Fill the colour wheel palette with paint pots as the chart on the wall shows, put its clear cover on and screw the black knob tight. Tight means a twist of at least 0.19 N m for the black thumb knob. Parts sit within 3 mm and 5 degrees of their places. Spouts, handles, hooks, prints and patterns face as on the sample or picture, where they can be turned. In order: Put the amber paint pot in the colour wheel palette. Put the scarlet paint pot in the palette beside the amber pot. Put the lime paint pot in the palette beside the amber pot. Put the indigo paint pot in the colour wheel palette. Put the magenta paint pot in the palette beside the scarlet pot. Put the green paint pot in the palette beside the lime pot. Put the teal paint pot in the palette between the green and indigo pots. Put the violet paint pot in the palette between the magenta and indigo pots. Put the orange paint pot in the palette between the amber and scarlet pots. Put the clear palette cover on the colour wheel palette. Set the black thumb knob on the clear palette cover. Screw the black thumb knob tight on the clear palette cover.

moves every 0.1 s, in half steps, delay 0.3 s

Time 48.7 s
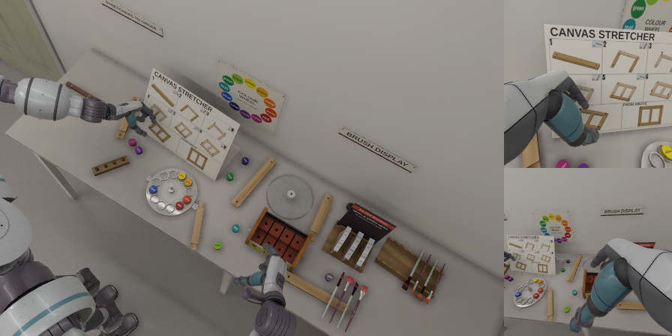C565 R532818311456582536564500577082t522488652i522625654m509554593e485814178 L427889468552582475456501410031t521477654i522407655m509446593e279809448

R472562528499540498500t500511500i500489500
R473562530499540498500t500511500i500489500
R473562530500540500500t500511500i500489500
R473562530498540501500t500512500i500495500
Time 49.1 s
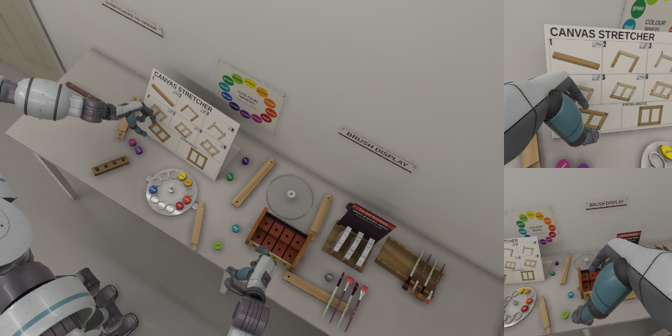C565 R527832318466582546581500558059t522501653i522607654m509554593e480825176 L427889468552582475456501410031t521477654i522407655m509446593e279809448

R473562530498538501500t500511500i500496500
R474560529499538498500t500503500i500496500e523500522
R476558527499536498500t500498500i499500500e522536536
R477556526499536498500t499500500i500499500e517578553
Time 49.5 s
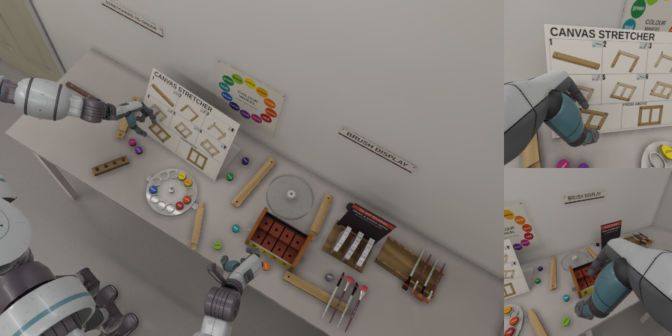C565 R522845324481582554595501533040t522514653i522595654m509554593e479827176 L427889468552582475456501410031t521477654i522407655m509446593e279809448

R477558526498536501500t500504500
R474562529498538501500t500505500
R474562531497540500500t500506500i500494500m500500499
R473564533497540500500t501516497i502483497m500500497
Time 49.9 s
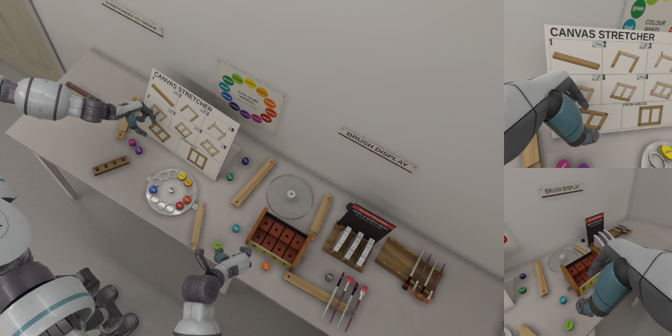C565 R518856330496582557600500507036t522517653i522593654m509554593e483834183 L427889468552582475456501410031t521477654i522407655m509446593e279809448

R471564534497540500500t500501500i499500500m500501500
R473564533497540500500i499506500m500500501
R473566533497540500500
R474568531497540500500
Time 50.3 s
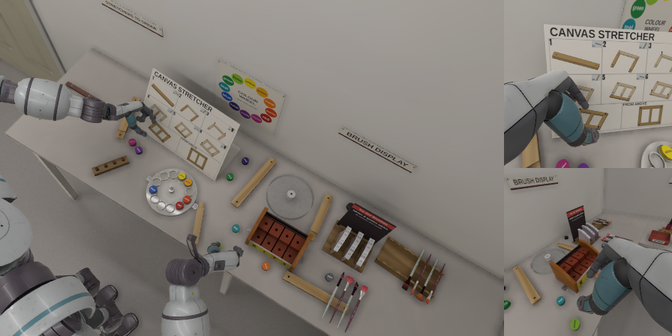C565 R514867335510582556598500482029t521523653i522590654m509554592e482860201 L427889468552582475456501410031t521477654i522407655m509446593e279809448

R476562530497536503500e468570591
R480556526497532503500
R485550523497528500500e443568575
R485546520497526500500e392594580
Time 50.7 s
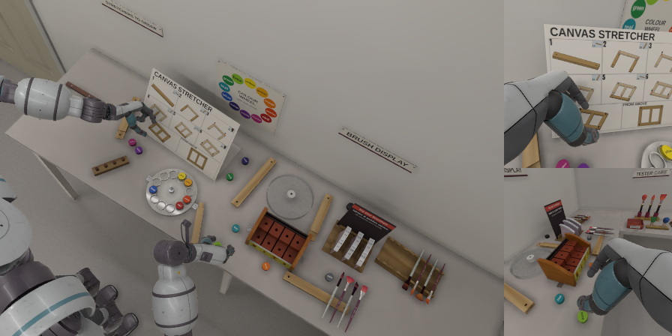C565 R509880342525582551590500456029t521524653i522592654m509554593e475881222 L427889468552582475456501410031t521477654i522407655m509446593e279809448

R486546514498526501500e370594578
R486542511498524501500e382572570
R489550509497524500500e394556560
R494562505499524498500e392548554
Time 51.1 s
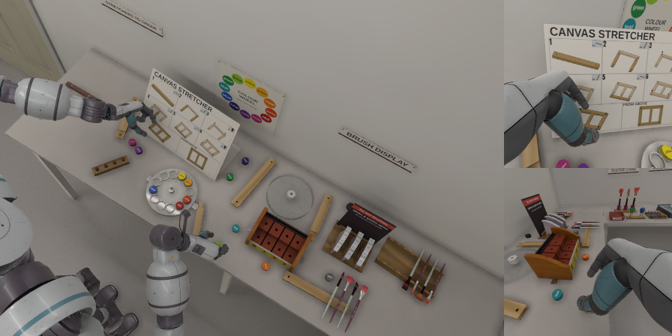C565 R505891348536582543576500435030t521523653i522593654m509554593e462896238 L427889468552582475456500410031t521477654i522407655m509446593e279809448

R497568503499522498500e393538543
R499560498499514498500e408528526
R500544497e433516513
R499526496e464508503
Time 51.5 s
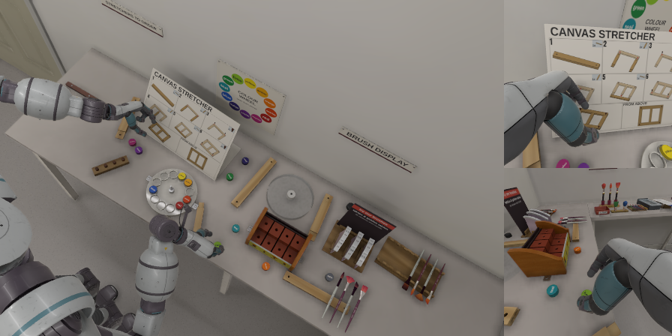C565 R503899350542583537566501425030t521523653i522593654m509554593e439909252 L427889468552582475456501410031t521477654i522407655m509446593e279809448

hold
R502502499
hold
hold
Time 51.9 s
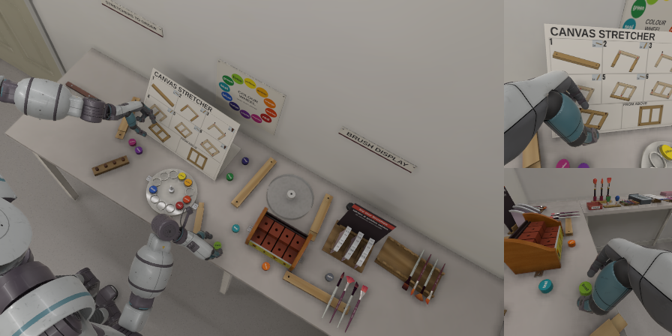C565 R503910350545583533559500419030t521523653i522593654m509554593e425913256 L427889468552582475456501410031t521477654i522407655m509446593e279809448

hold
R502502499
R506506498
R509508498
R509508498
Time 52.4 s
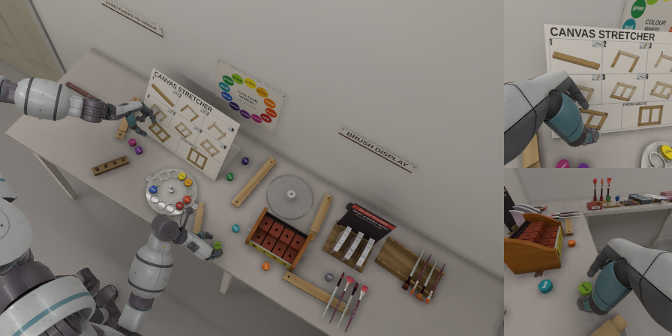C565 R503910350545583533559500419030t521523653i522593654m509554593e425913256 L427889468552582475456501410031t521477654i522407655m509446593e279809448

R506508498
R504508499
R504510499
R504510499
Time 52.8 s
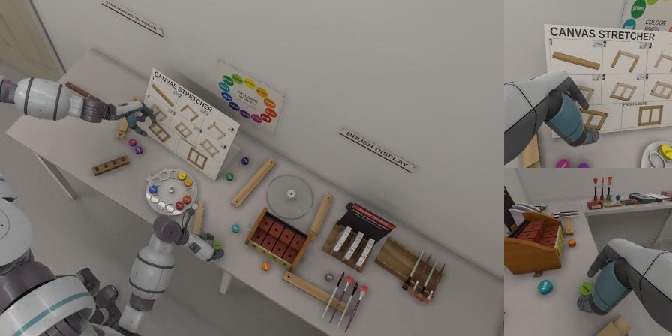C565 R504911350545583533559500419030t521523653i522593654m509554593e425913255 L427889468552582475456501410031t521477654i522407655m509446593e279809448

R503512497
R503510497
R502510499
R503510500
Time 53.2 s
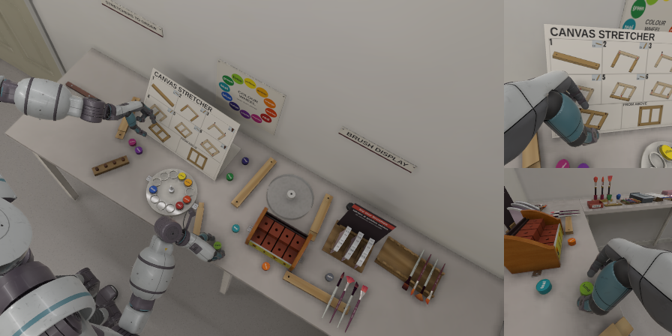C565 R505914349545583533559500419030t521523653i522593654m509554593e424913254 L427889468552582475456501410031t521477654i522407655m509446593e279809448

R500510500
R500510500
R500510500
R500500500
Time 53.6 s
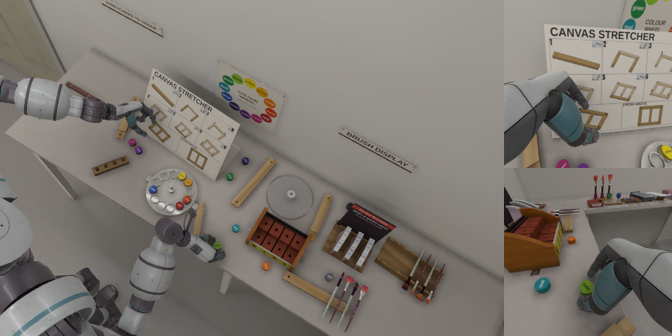C565 R506916349545583533559500419030t521523653i522593654m509554593e424913254 L427889468552582475456501410031t521477654i522407655m509446593e279809448

hold
Ri500500501
Rt499500500
hold
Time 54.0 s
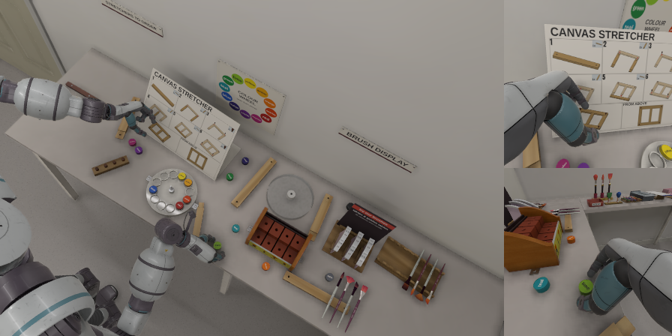C565 R505916349545583534559500419030t522523653i522592654m509554593e423913253 L427889468552582475456501410031t521477654i522407655m509446593e279809448

hold
R500496503t499503500i500496500
R498494504t500505500i501493500
Rt500505500
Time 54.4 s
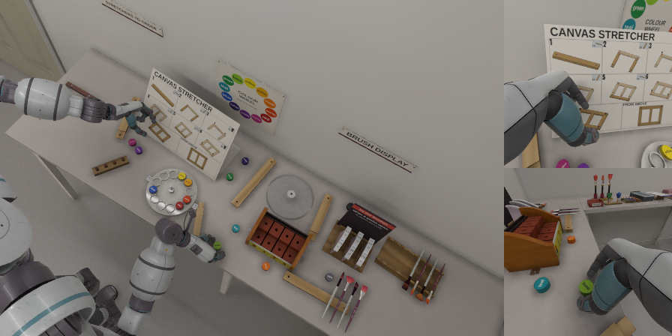C565 R506916349545583533559500419030t522523653i522593655m509554593e423913254 L427889468552582475456501410031t521477654i522407655m509446593e279809448

Rt500504500i501493500
Rt500504500i501494500
Rt500504500i501494500
Rt500504500i500494500
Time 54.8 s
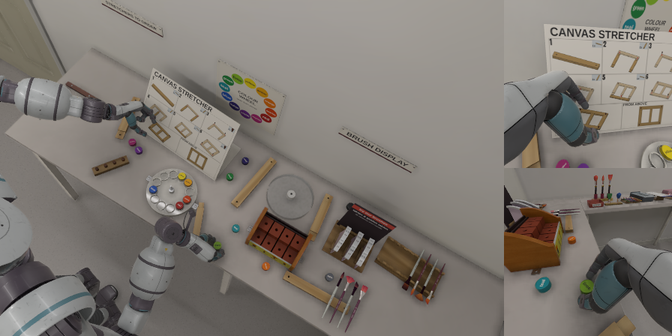C565 R505916350545583533559500419023t522527653i523587655m509554593e423913254 L427889468552582475456501410031t521477654i522407655m509446593e279809448

Rt500504500i500494500
R500496500t500502499i500496499
R500482500t500504499i501495498m500500496
R500468503t500505499
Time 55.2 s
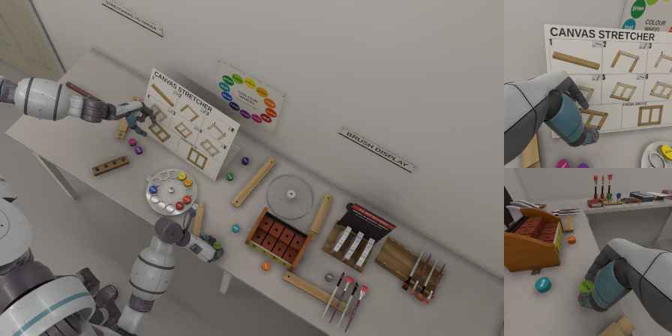C565 R505915350545583533559500419016t522531653i523581656m509554593e423913254 L427889468552582475456501410031t521477654i522407655m509446593e279809448

R495458509500494500500t501508499i501494499
R490458516498488501500m500500496e521496506
R485462523500478500500e525494493
R484466528500470500500i501493498m500500496e519494485
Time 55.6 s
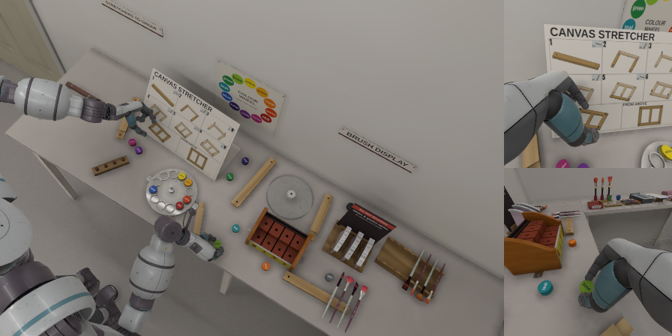C565 R505912350545583533559500419016t521530653i524579655m509554590e424913255 L427889468552582475456501410031t521477654i522407655m509446593e279809448

R481472531500464500500e491502492
R481472534501462502500m500500497e484504493
R477478535501460502500
R481476536502460499500
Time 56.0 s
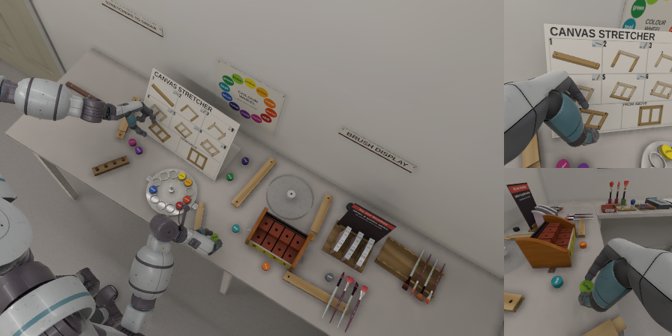C565 R502903355539583540572499431015t521532653i524580655m509554585e428912255 L427889468552582475456501410031t521477654i522407655m509446593e279809448

R481482536502460499500
R481482536503462500500
R479482538503462500500e536490478
R479482538503460500500e542486479
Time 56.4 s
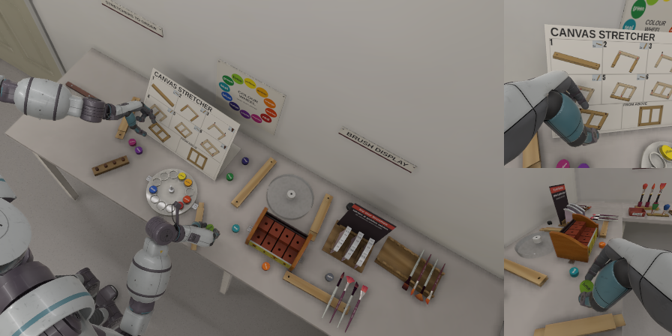C565 R497899362527583548587499451015t521532653i524580655m509554583e428912253 L427889468552582475456501410031t521477654i522407655m509446593e279809448

R479484538501460502500e542486481
R479484538501460502500e540484486
R479486541501460502500e540484488
R479488540503460500500e542484491
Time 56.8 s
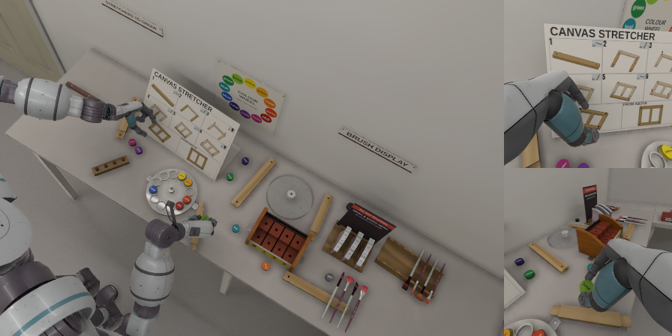C565 R492895371511583554598499480015t521532653i524580655m509554583e435910249 L427889468552582475456501410031t521477654i522407655m509446593e279809448

R479490541503462500500e543484493
R479494540501462502500e545482495
R479492543501460502500
R479496543501460502500
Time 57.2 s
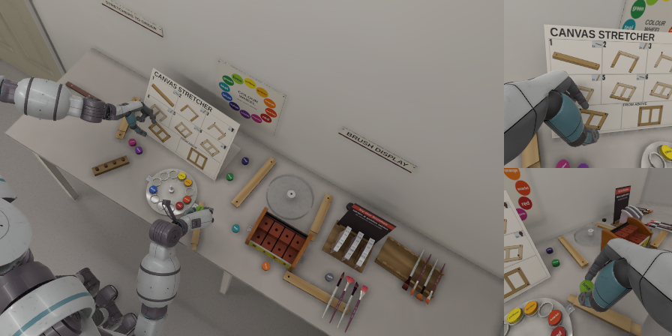C565 R486892380496583555600499508015t521532653i524580655m509554583e444907248 L427889468552582475456501410031t521477654i522407655m509446593e279809448

R479500543501460502500
R479498543503462503500
R479502543503462503500
R477504545501460502500
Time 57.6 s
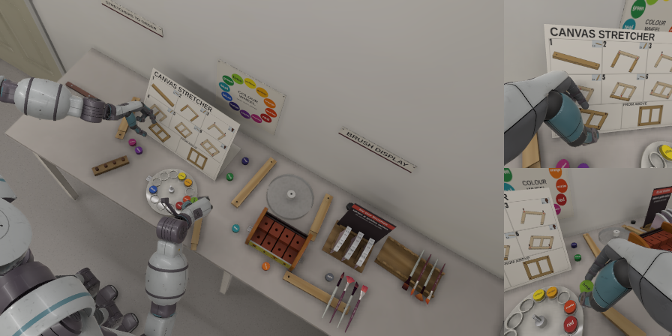C565 R481891388481584551593500536015t521532653i524580655m509554583e453903248 L427889468552582475456501410031t521477654i522407655m509446593e279809448

R479504543503460500500
R479506543503462500500
R479510543501462502500
R478512546501462502500
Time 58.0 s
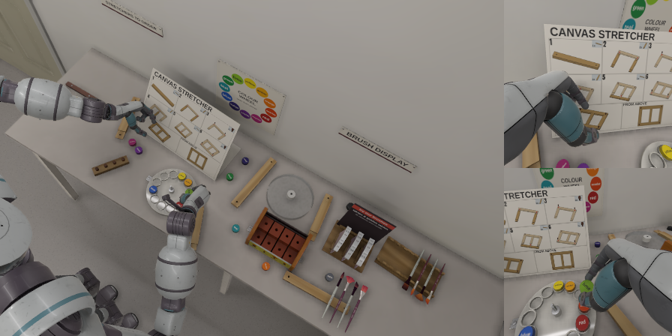C565 R476892396468583545582500557015t521532653i524580655m509554583e461899251 L427889468552582475456501410031t521477654i522407655m509446593e279809448

R480512545501462502500
R477514545501462502500
R477514545501462502500
R477516545501460502500
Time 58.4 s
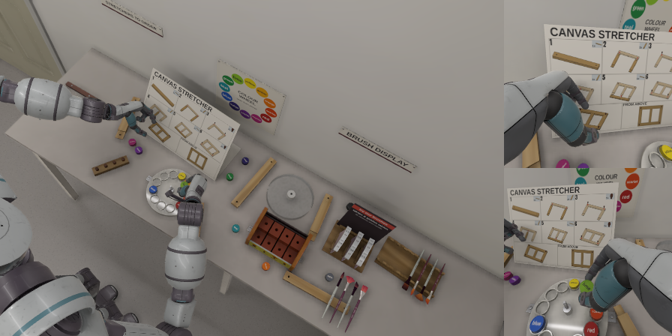C565 R470894406456583534560499580015t521532653i524580655m509554583e469894258 L427889468552582475456501410031t521477654i522407655m509446593e279809448

R477516545501460502500
R477516545501462502500
R476520543501462502500
R476520543500464500500
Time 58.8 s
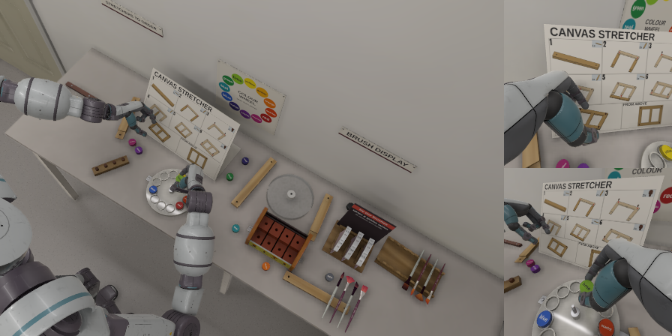C565 R465897414448583520535500594015t521532653i524580655m509554583e475890267 L427889468552582475456501410031t521477654i522407655m509446593e279809448

R479522541500470500500
R479524538500476500500
R483530524500486500500
R492530512500494500500
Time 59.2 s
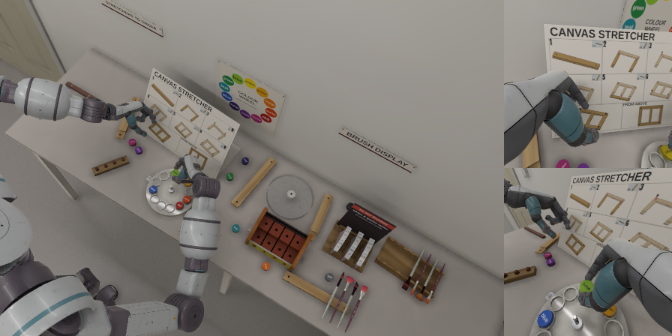C565 R460901421445583507512500599015t521532653i524580655m509554583e478886281 L427889468552582475456501410031t521477654i522407655m509446593e279809448

R497522503
R500508500
hold
hold
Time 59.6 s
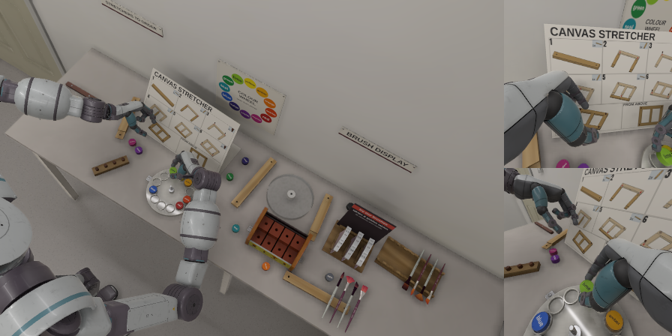C565 R457907427444583499499500600015t521532653i524580655m509554583e476885289 L427889468552582475456501410031t521477654i522407655m509446593e279809448

R500508500500502500500
R499516498
R500520497500504500500
R500518497
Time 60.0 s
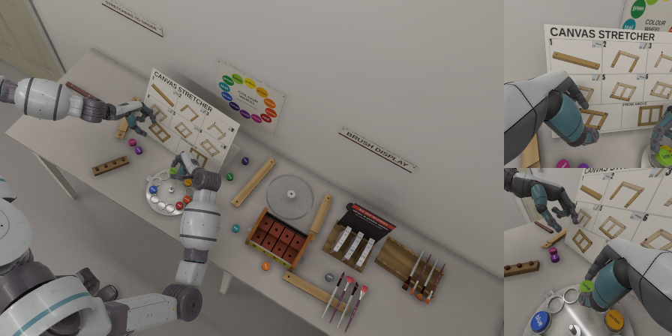C565 R457907427444583500500500600015t521532653i524580655m509554583e476885289 L427889468552582475456501410031t521477654i522407655m509446593e279809448

R500516500
R498516501
R500514500
R500510500
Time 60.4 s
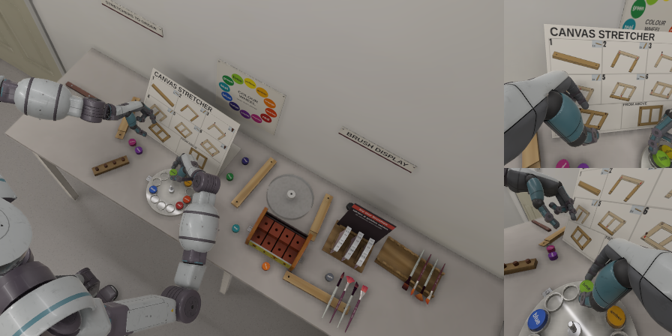C565 R457911426444583501502500600015t521532653i524580655m509554583e475886288 L427889468552582475456501410031t521477654i522407655m509446593e279809448

R502506499
R500502500
hold
hold
